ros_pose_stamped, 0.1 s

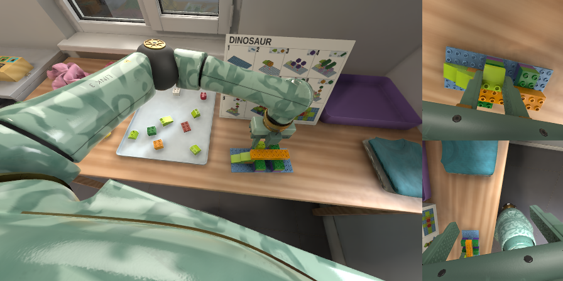R 417 -488 356, 0 0 -100, -85 -53 0, 110. L 443 -71 78, 0 0 -100, 30 -95 0, 31. Base. Camera 176 20 506, 46 15 -87, 31 -95 0
right_pose: {position: {x: 0.4171, y: -0.4880, z: 0.3558}, orientation: {x: 0.876, y: -0.483, z: 0.001, w: 0.001}}
right_gripper: {position: 0.1100}
left_pose: {position: {x: 0.4431, y: -0.0711, z: 0.0778}, orientation: {x: -0.988, y: -0.154, z: 0.000, w: 0.002}}
left_gripper: {position: 0.0306}
base: {forward: 0.0000, left: 0.0000, turn_left: 0.000}

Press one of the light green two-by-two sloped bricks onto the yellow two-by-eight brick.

right_pose: {position: {x: 0.4168, y: -0.4879, z: 0.3560}, orientation: {x: 0.876, y: -0.483, z: 0.001, w: 0.001}}
left_pose: {position: {x: 0.4426, y: -0.0716, z: 0.0718}, orientation: {x: -0.988, y: -0.154, z: 0.000, w: 0.002}}
left_gripper: {position: 0.0207}
